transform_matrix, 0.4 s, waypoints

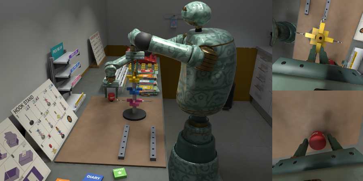R 595 -165 850, 0 -1 -100, 100 -1 0, 66. L 417 -1 1092, 0 25 -97, 100 -1 0, 13. Base. Camera 327 1412 1549, 5 -92 -38, -100 -6 0
right matrix: 0.007 1.000 0.002 0.595 1.000 -0.007 -0.005 -0.165 -0.005 0.002 -1.000 0.850; gripper: 0.066
left matrix: 0.007 1.000 0.001 0.417 0.968 -0.007 0.251 -0.001 0.251 -0.001 -0.968 1.092; gripper: 0.013
base: 0.000 0.000 0.000

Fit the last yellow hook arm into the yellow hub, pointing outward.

right matrix: 0.007 1.000 0.002 0.595 1.000 -0.007 -0.005 -0.165 -0.005 0.002 -1.000 0.849
left matrix: 0.008 1.000 0.002 0.417 0.968 -0.008 0.250 -0.001 0.250 0.000 -0.968 1.087; gripper: 0.000
